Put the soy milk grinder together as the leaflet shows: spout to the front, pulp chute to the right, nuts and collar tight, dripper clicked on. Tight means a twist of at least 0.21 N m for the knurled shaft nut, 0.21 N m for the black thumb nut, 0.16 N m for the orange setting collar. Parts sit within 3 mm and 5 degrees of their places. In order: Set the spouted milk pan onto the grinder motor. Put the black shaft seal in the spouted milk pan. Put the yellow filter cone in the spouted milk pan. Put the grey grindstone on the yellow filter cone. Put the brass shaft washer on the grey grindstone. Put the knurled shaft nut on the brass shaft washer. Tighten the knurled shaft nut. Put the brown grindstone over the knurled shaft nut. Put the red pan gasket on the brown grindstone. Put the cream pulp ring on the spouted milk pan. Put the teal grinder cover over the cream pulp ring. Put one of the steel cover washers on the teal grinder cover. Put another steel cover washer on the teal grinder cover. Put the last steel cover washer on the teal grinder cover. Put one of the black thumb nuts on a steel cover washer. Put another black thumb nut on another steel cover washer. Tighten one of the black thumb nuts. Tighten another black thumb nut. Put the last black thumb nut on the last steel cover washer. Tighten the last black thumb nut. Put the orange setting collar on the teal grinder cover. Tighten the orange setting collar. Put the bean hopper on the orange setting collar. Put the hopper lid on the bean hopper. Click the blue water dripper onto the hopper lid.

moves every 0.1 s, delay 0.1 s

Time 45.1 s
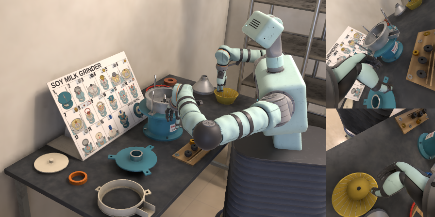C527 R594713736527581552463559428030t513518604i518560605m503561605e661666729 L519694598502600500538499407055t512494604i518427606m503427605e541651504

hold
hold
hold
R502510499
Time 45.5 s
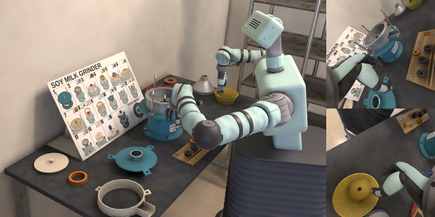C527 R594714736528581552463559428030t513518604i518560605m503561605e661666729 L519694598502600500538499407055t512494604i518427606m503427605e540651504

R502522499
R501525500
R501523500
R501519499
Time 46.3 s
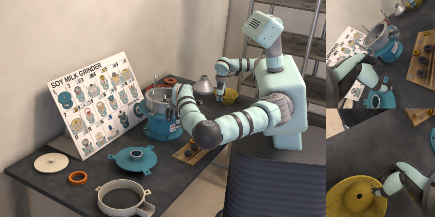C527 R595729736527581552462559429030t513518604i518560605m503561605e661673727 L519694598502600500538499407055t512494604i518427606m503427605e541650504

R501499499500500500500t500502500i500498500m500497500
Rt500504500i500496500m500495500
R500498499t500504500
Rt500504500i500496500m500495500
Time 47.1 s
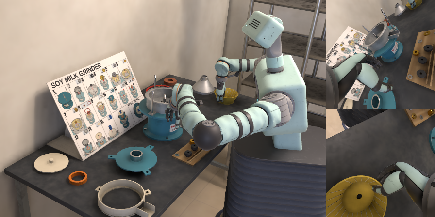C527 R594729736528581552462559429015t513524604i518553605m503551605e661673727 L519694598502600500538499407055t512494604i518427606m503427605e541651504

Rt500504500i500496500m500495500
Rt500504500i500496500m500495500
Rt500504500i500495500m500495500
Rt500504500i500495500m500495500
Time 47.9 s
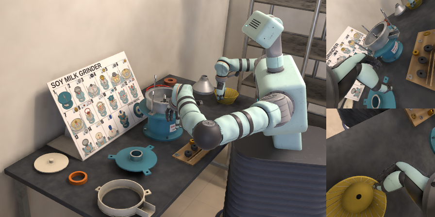C527 R594729736528581552462559429000t513531605i518543606m503544606e661673727 L519694598502600500538499407055t512494604i518427606m503427605e541651504

Rt502519491i499490494m501492496
Rt502518492
Rt502518492i499489495m500491496
Rt501512495i499493497m500494497
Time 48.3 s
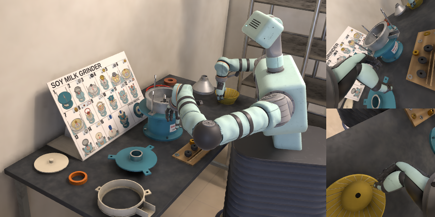C527 R594729736528581552462559429000t514532604i519542604m504543605e661673727 L519694598502600500538499407055t512494604i518427606m503427605e541651504

hold
R501496499
R501486499
R500475499
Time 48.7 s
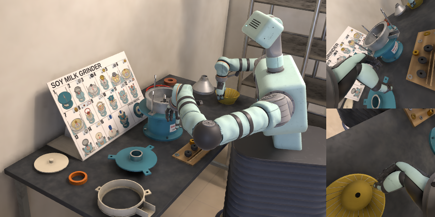C527 R595726736527581552462559429000t514532604i518543604m504542605e661671728 L519694598502600500538499407055t512494604i518427606m503427605e541651504

R494468497500499500500
R486465494500498500500t501516494i499492497m500494497
R476466488500498500500t501518493i499491496
R467467483500497500500t501520492i498490496m500493497
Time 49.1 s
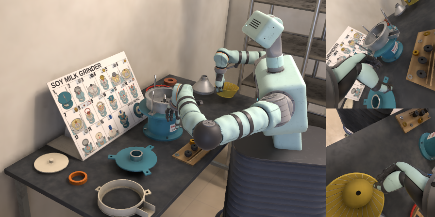C527 R588712733526581553464559428000t514532604i519543605m504542605e655665732 L519694598502600500538499407055t512494604i518427606m503427605e541651504

R462470480500497500500t501519492m500493496
R461472478500497500500i498490495
R462474476500496500500i500489494m500493496
R462475474500496500500e450481508
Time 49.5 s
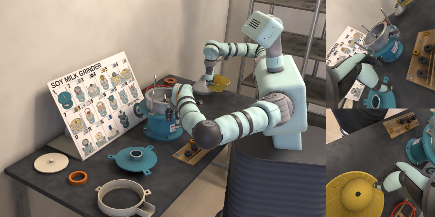C527 R571701723524580555469559426000t514532604i517543605m504542605e635657738 L519694598502600500538499407055t512494604i518427606m503427605e540650504

R463476473499497501500
R464476472499497501500i498490496
R464477470500497501500
R464478468500497501500
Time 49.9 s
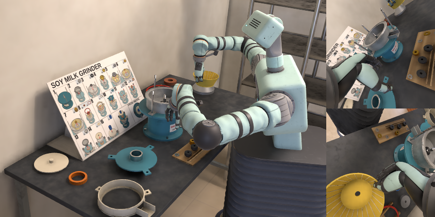C527 R555691711521580556472560425000t514532604i519543605m503542605e613650739 L519694598502600500538499407055t512494604i518427606m503427605e541650504

R465479467499496501500
R466479465499496501500
R467479464500496501500
R468480463500496501500
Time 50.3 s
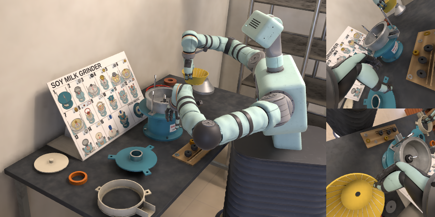C527 R540682696518580557476559423000t514532604i519543605m503542605e590652733 L519694598502600500538499407055t512494604i518427606m503427605e541650504

R469481462499496501500
R470482461500497501500
R471483459500497501500e459485471
R473483458500496501500e462483469
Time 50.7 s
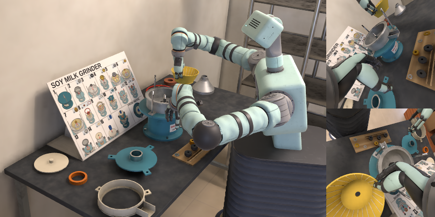C527 R526675678515581557480559422000t514532604i519543605m503542605e571647721 L519694598502600500538499407055t512494604i518427606m503427605e541650504

R474484457500496501500e464486466
R475486456499496501500
R476488455499496501500
R478492455500496501500e474488460
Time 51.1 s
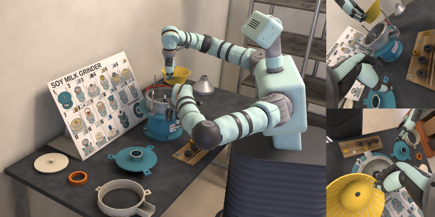C527 R515669659512581558484559421000t514532604i519543605m503542605e557641705 L519694598502600500538499407055t512494604i518427606m503427605e541650504

R482498456500495501500e478492461
R486505461500496501500
R492514476500497501500
R497518490
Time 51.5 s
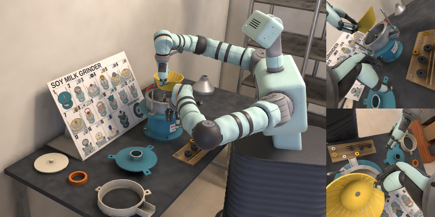C527 R509671643509580559489560421000t514532604i519543605m503542605e550640691 L519694598502600500538499407055t512494604i518427606m503427605e541650504

R501512498499499501500
hold
hold
hold
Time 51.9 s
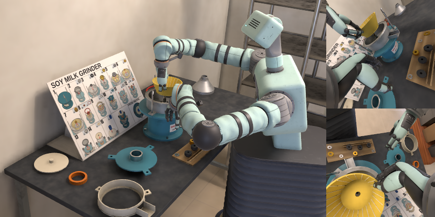C527 R509675643508581558489559420000t514532604i519543605m503542605e549642691 L519694598502600500538499407055t512494604i518427606m503427605e541650504

R499499500501500499500
R497499500502500498500t500519492
R496499500502500498500
R497499501502500498500
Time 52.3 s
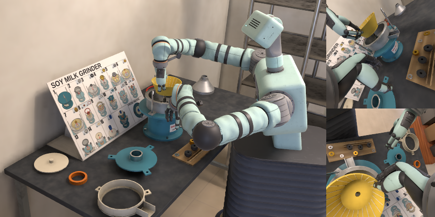C527 R507675643510579560490561421000t514532604i519542605m503542605e549641689 L519694598502600500538499407055t512494604i518427606m503427605e541650504

R499499501
R500498500501500500500
hold
hold
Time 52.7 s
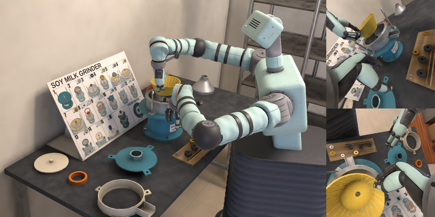C527 R506675643511578561491562422000t514532604i519542605m503542605e548641688 L519694598502600500538499407055t512494604i518427606m503427605e541650504

hold
hold
R502499501
hold
R502499501
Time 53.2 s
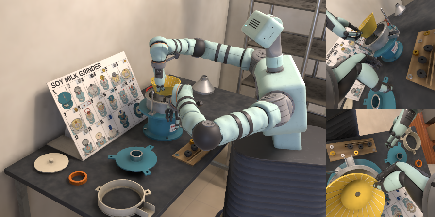C527 R507675643511578561491562422000t514532604i519542605m503542605e548641688 L519694598502600500538499407055t512494604i518427606m503427605e541650504

hold
hold
R501502500
R501505500
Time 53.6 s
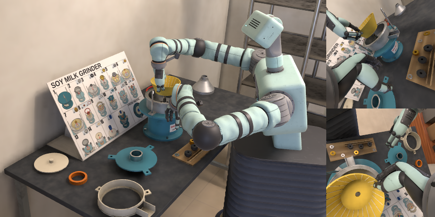C527 R507676643511578561491562422000t514532604i519542605m503542605e548641688 L519694598502600500538499407055t512494604i518427606m503427605e541650504

R501507500
R501507500
R502507500
R502506500
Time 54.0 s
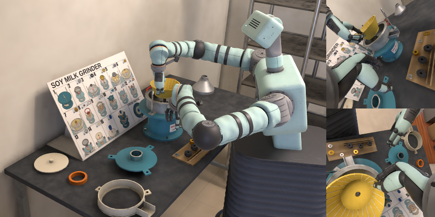C527 R507679643511578561491562422000t514532604i519542605m503542605e548644688 L519694598502600500538499407055t512494604i518427606m503427605e541650504

hold
hold
Rt500520491
R501499501
